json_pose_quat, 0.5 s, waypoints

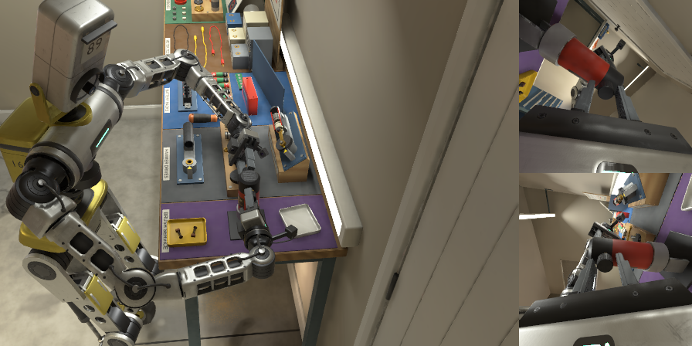R 488 26 164, -31 95 0, 33 10 -94, 38. L 456 125 165, 31 -95 0, 39 13 91, 38. Base. Camera 646 -914 1144, -11 72 -68, 98 19 4
{"right": {"position": [0.488, 0.026, 0.164], "rotation": [0.705, -0.669, -0.233, -0.012], "gripper": 0.038}, "left": {"position": [0.456, 0.125, 0.165], "rotation": [0.707, 0.658, 0.256, -0.039], "gripper": 0.038}, "base": [0.000, 0.000, 0.000]}

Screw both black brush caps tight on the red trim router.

{"right": {"position": [0.488, 0.027, 0.165], "gripper": 0.000}, "left": {"position": [0.456, 0.125, 0.164], "gripper": 0.000}}
